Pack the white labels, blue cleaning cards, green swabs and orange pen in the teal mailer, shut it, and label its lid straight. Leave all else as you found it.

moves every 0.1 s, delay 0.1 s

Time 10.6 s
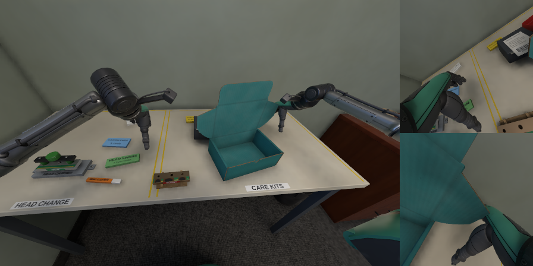C540 R593590381500600501480499598096t515488623i521606624m504606625r487607622l472604602e620544275 L459576336500600500527500404096t515512623i521394624m504394625r487393622l472396602e403558262 E485532

B500501500
hold
hold
B501501501
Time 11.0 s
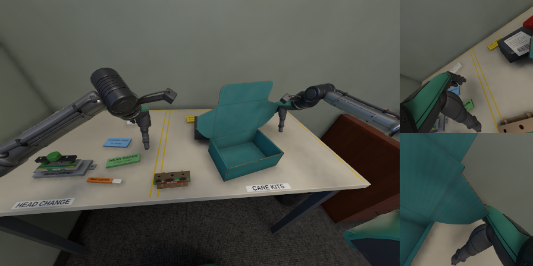C540 R594590381500600501480499598096t515488623i521606624m504606625r487607622l472604602e620544274 L459576336500600500527500404096t515512623i521394624m504394625r487393622l472396602e403558262 E485532

B502502502
B503504503
B504505504
B505506505
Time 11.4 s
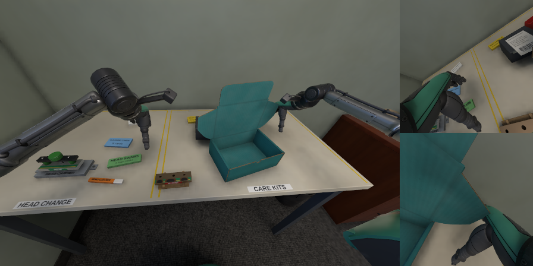C540 R593590381500600501480499598096t515488623i521606624m504606625r487607622l472604602e620544274 L459576336500600500527500404096t515512623i521394624m504394625r487393622l472396602e403558262 E485532

B505507506
B506508506
B506508506
B507508507
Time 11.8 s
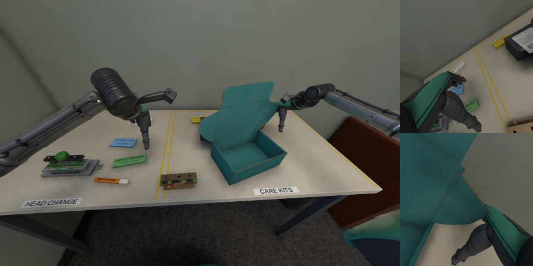C540 R593590381500600501480499598096t515488623i521606624m504606625r487607622l472604602e620544274 L459576336500600500527500404096t515512623i521394624m504394625r487393622l472396602e404558262 E485532

B507508507
B507509507
B506508506
B506508506
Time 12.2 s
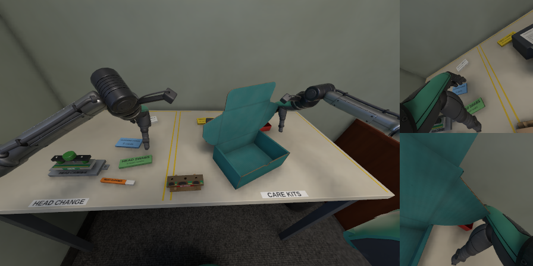C540 R594590380500600501480499598096t515488623i521606624m504606625r487607622l472604602e620544274 L459576336500600500527500404096t515512623i521394624m504394625r487393622l472396602e403558262 E485532

B505506505
B504506505
B503504504
B503504503
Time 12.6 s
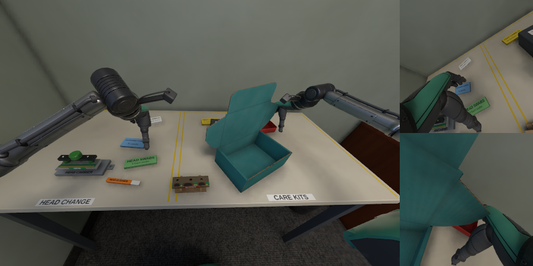C540 R593590381500600501480499598096t515488623i521606624m504606625r487607622l472604602e620544274 L459576336500600500527500404096t515512623i521394624m504394625r487393622l472396602e403558262 E485532

hold
hold
B501501501
B502502502
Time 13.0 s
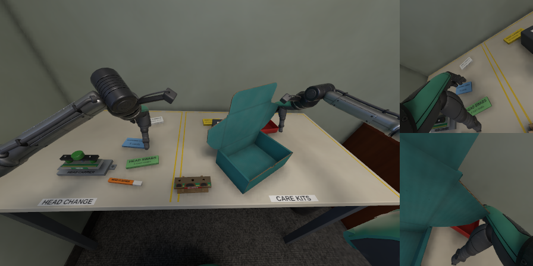C540 R594590381500600501480499598096t515488623i521606624m504606625r487607622l472604602e620544274 L459576336500600500527500404096t515512623i521394624m504394625r487393622l472396602e403558262 E485532

B503503503
B504505504
B505506505
B505507505
